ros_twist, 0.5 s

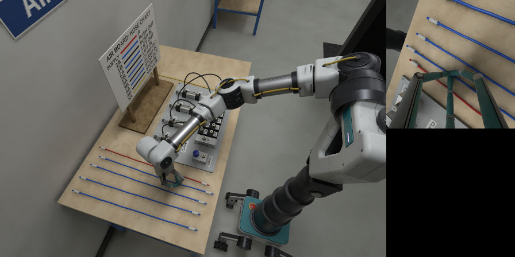R 512 100 864, -31 0 -95, 95 -1 -31, 0, tips 0 -7 199, 5 1 200, -7 3 200. Base. Camera 330 417 1841, 18 -53 -83, -95 -31 -1

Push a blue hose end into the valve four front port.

twist: {linear: {x: -0.120, y: 0.000, z: -0.001}, angular: {x: 0.00, y: 0.00, z: 0.00}}
gripper: {position: 0.000}
thumb: {thumb_x: 0.000, thumb_y: 0.000, thumb_z: 0.000}
index: {index_x: 0.000, index_y: 0.000, index_z: 0.000}
middle: {middle_x: 0.000, middle_y: 0.000, middle_z: 0.000}
cmd_vel: {linear: {x: 0.000, y: 0.000}, angular: {z: 0.000}}
